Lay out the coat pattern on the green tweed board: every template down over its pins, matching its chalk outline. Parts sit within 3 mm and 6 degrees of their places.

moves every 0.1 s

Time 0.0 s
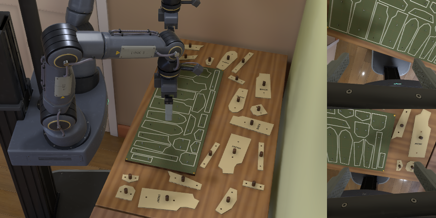C543 R507752528500600500500500400110e439672497 L510748612500600500500500400110e441671644

R499499500 L499499500
B503503497
B509512488
L500500501 B519524475
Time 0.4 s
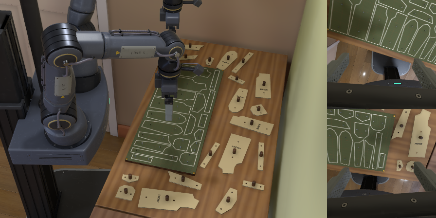C543 R508752527500600500498500400110e439672498 L513748612500600500497500400110e443671645

B528535464
B535542457
B539546452
B540547451
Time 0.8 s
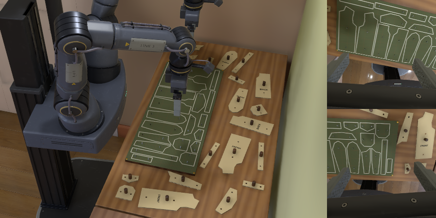C543 R517752533500600500485499401110e444672511 L533748616500600500485500401110e465671656

B537544454
B532538460
B524529469
B514517482
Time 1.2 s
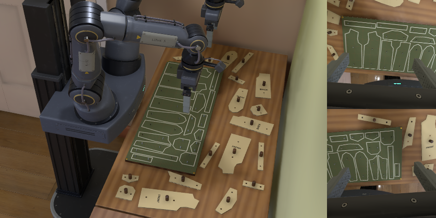C543 R525752536499600500475499403110e450672522 L549749617499600500475500403110e488671664

hold
hold
hold
hold
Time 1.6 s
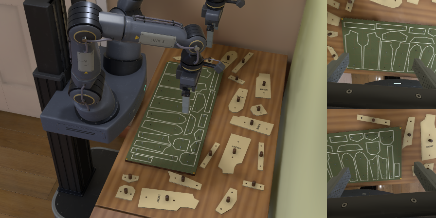C543 R525752535500600500474500403110e451672523 L549748617500600500474500403110e490671665

hold
R498501500500499500460 L501501501500500500460
R495503498500498500460 L503503501500499500460
R488508495500495501460 L510509504500498500460
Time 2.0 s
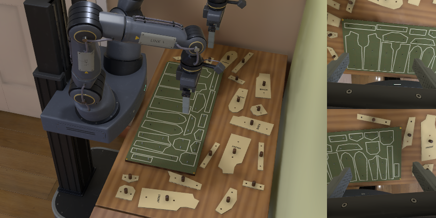C543 R524753535499600500476500403098e451672523 L551749617500600500475500403103e491671665

R482515491500492502460 L519517506500497500500
R474524487500488502460 L530526509500495500460
R468530483501484503460 L538532510500493499460
R463533481500482503468 L543536512500493499460
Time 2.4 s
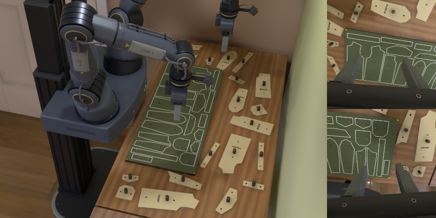C543 R513764529495600500495500400040e446672523 L564761621500600500483500402070e500674660

R462534480500482504500 L544538512500493500500
R461536480500481504500 L546540513500492500500
R461536480499481504500 L546539513500492499500
R460536480499480503500 L546539513500492499500
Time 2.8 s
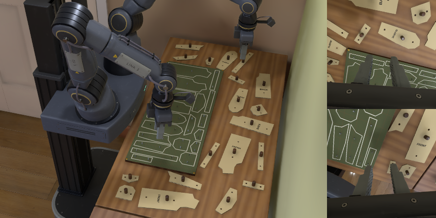C543 R497779520490600498522500403030e442672522 L583777626499600500493500400030e517683654

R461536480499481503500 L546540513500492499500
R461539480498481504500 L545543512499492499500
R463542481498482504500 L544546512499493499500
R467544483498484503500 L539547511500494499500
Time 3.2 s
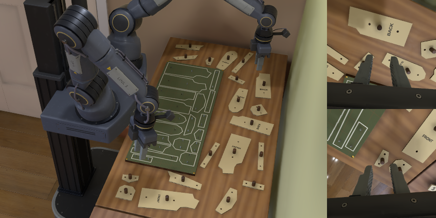C543 R482796512487599493547500412030e444673520 L602796631499600500504500400030e533699650

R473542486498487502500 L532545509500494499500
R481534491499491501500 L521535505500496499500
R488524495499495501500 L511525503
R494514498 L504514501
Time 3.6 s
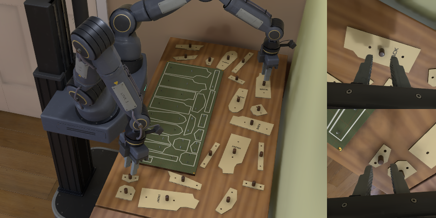C543 R475809509486599490557500418030e456677513 L610810633499600500508500400030e542713648

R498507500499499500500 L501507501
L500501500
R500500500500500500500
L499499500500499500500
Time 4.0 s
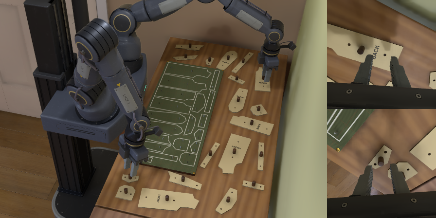C543 R475811509486598490558500418030e458679513 L610811633500600500509500400030e543714648

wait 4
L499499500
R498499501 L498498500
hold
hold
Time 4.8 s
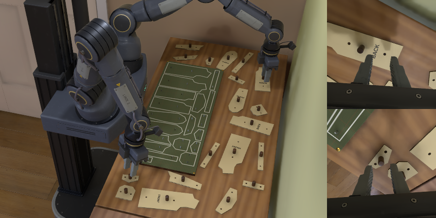C543 R475810509486598490557500418030e458678513 L610810633500600500509500400030e543714648

hold
R499504500 L499500502
R499509500 L499500504
R499513501 L500499507
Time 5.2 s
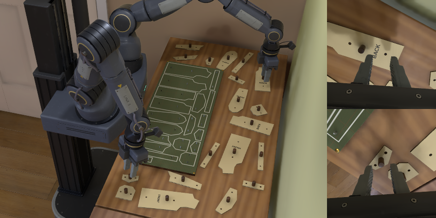C543 R475812509486598490557500418030e460680512 L610811634500600500509500400030e543714649

R499514501 L501499511
R499512501 L501499515
R499509500 L501500517500501500500
R499505500 L500503517
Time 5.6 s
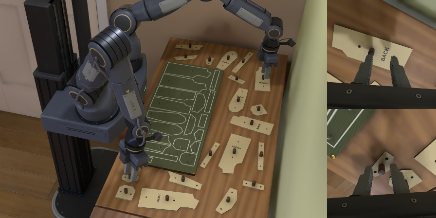C543 R475817509486598490557500418030e468683510 L611811639500600500509500400030e543714652

L500508514
L500513509
L500515505
L499513502
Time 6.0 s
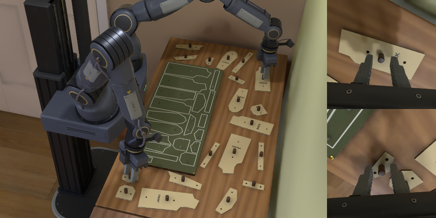C543 R475818509486598490557500418030e468683510 L611815644499600500509500400030e544717653

L499509501
hold
hold
L499499500
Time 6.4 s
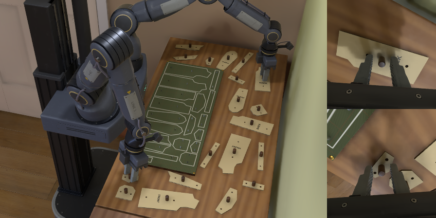C543 R475818509486598490557500418030e468683510 L611818644500600500509500400030e544719653

hold
R499499501500500500470 L499499500499500499470
hold
L499499501500500500500
R499500500
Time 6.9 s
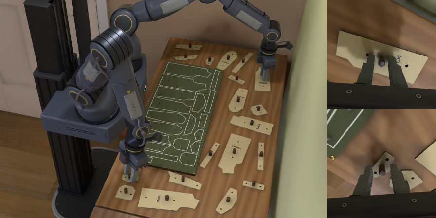C543 R475818509486598490557500418028e468683510 L611818644500600500508500400016e544718654

hold
hold
R499499500 L499499500
R499494500 L499494500
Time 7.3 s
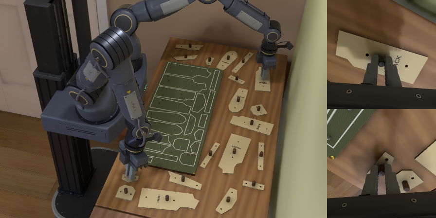C543 R475818509486598490557500418011e468683510 L611818644500600500508500400011e544718654

R500487500 L498487500
R502479502500502500500 L494477498500502500500
R505474504500506500500 L488472495500506500500
R512475508500512500500 L476474490500512500500
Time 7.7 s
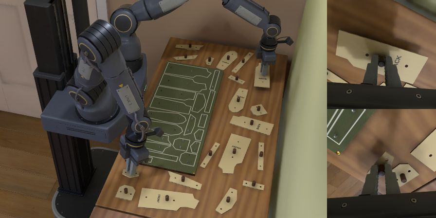C543 R476810509485598490554500416011e459678513 L609810643500600500505500400011e542712654

R521480513500518500500 L463480484500518500500
R528490517501524500500 L450489478500523500500
R532497520501528499500 L442496475500527500500
R535500521500530500500 L438499473500530500500
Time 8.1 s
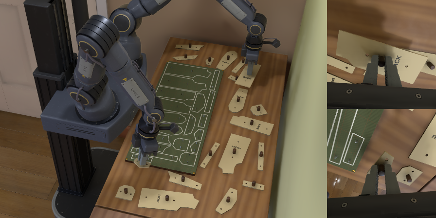C543 R487805516483598496525500403011e460678515 L590805634501600500474500403011e532697655

R536499522500531500500 L436499471500531501500
R537499523500531499500 L435499471500531501500
R536500522500532499500 L435500472500531501500
R536500522501532500500 L434500472500531500500
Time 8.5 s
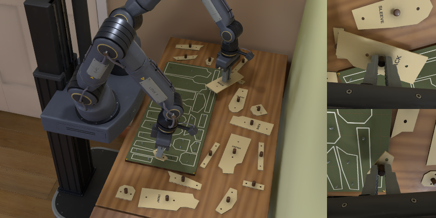C543 R502805525483598503481500402011e471680517 L564805623500600500435500424011e522687654

R537499522501532500500 L434500471501532500500
R536499522500531499500 L435499471501531500500
R536500522500531499500 L436500472500531501500
R536501522500531499500 L436501473500531501500
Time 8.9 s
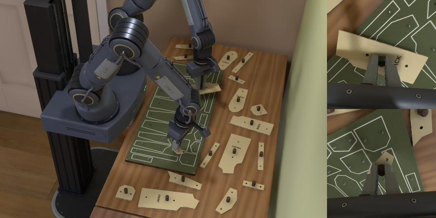C543 R517805534486598511439500420011e480683521 L537805610501600500408501461011e515681648

R535502520500530500500 L439503474500529500500
R530504517500526500500 L447505477500525500500
R525506515500522499500 L456506481500521501500
R516506511500515499500 L470506487500514501500
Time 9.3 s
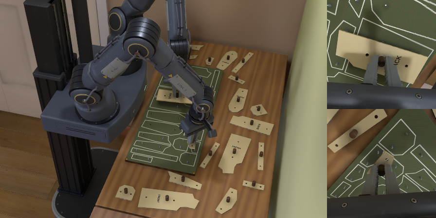C543 R530807542491598515414500449011e489686527 L516807601501600501400501497011e511680638

R509505506500508499500 L482505493500508500500
R503504503500503500500 L491504497500504500500
R501502501500501500500 L497502499
hold
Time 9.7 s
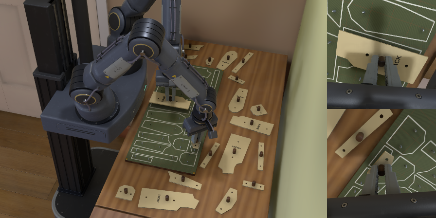C543 R533809543492598516410500456011e491688528 L511809598501600501400501505011e510680633

hold
hold
R498502501 L500502500
R498505501 L500505500
R498508501 L500508500500499500500
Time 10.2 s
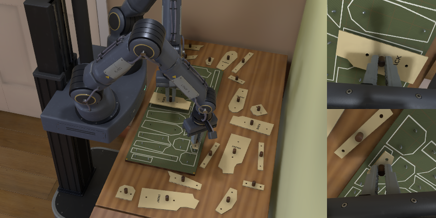C543 R533810543492598516410500456011e492688528 L511810598501600501400501505011e511681632

R499510500 L500510500
R499510500 L500510500
R499508500 L500508501
R499505501 L499505501
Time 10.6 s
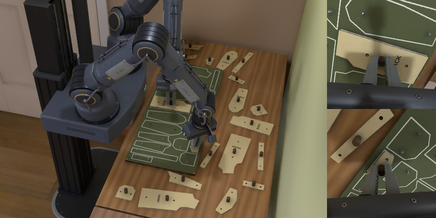C543 R533814543492598516410500455011e494691528 L511814598500600501400500504011e512683628

R499504501 L499504501
hold
hold
hold
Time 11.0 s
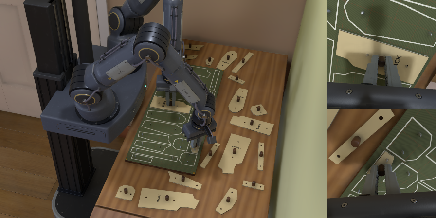C543 R533815543492598516410500455011e495691528 L511815598500600501400500504011e512684627

R500500500501500500519 L500500500500500500519
hold
R499500500500500500500
hold
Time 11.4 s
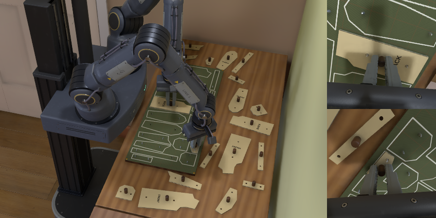C543 R533815543492598516410500455022e495692527 L511815598500600501400500504019e512684627

hold
hold
R499496501 L498497501
R500492501 L498492501
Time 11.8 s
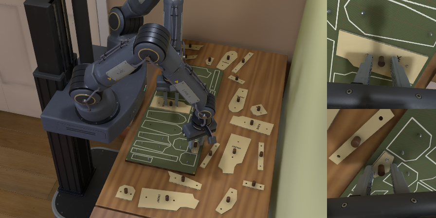C543 R533814543492598516410500455030e495691527 L511815598500600501400500504030e512683627

R501485500 L499486503
R503479497 L501480508500499500500
R509478492499500499500 L503479517500496500500
R515482486498500499500 L505482528500493500500
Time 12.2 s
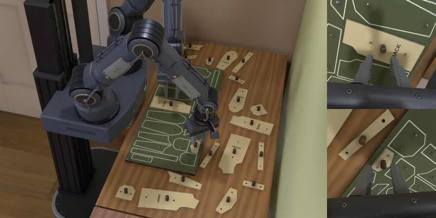C543 R535807541493599515410500455030e491688527 L512807603500600501400500500030e510679637

R523487480497500499500 L508488542500491500500
R529494475497500499500 L511494552499488500500
R532499471497501498500e513515491 L512499557499487500500
R533500470497501498500 L512500559500487500500
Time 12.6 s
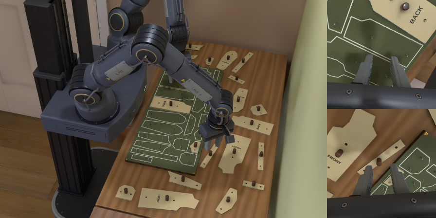C543 R548805530495599511410500456030e494691526 L517805624500600499401500484030e505676654

R533499469497501498500 L511500559501487500500
R533499470496500498500 L511499560501486500500
R534500469496500498500 L512500560500486500500
R535500469496500498500 L513500561500486500500
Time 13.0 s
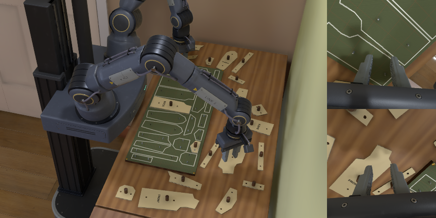C543 R562805517497600506410500456030e500699523 L522805649500600499407499464030e499675670

R534501469496501498500 L513501561501487500500
R532502471496501498500 L512502559501487500500
R530505473497500498500 L511505554500488500500
R526508476497500498500 L510508547500489499500
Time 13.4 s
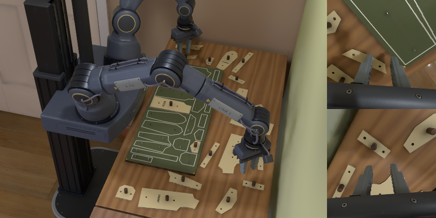C543 R576806506499600502410500457030e508710522 L527807673500600499415499448030e495676679

R519509482 L507509535501492499500
R511508489 L504509522501495500500
R505506494 L501507511
R502504498499500499500
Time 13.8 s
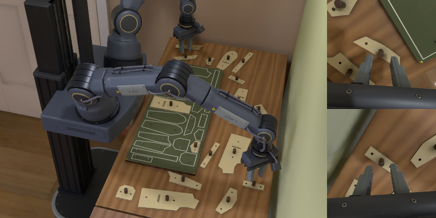C543 R580810501500600501410500457030e511718521 L529810681500600499418499443030e498679682

L499501500
hold
hold
hold
R499504500 L499504500
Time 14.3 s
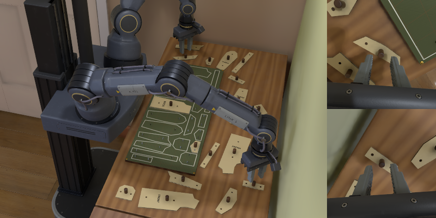C543 R581810502500600500410500457030e512719521 L529811681500600500418500443030e499679682

R499508500 L500508500
R498513500 L500512500
R498514500 L500514499
R498514500 L500513500
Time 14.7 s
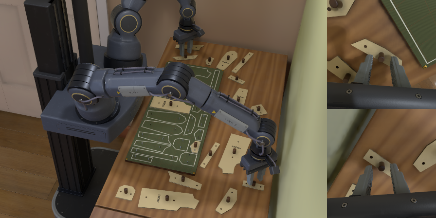C543 R580815502500600500410500457030e512721521 L529815681500600500418499443030e504682683

R499509500 L500508500
R499504500 L499504500
hold
hold
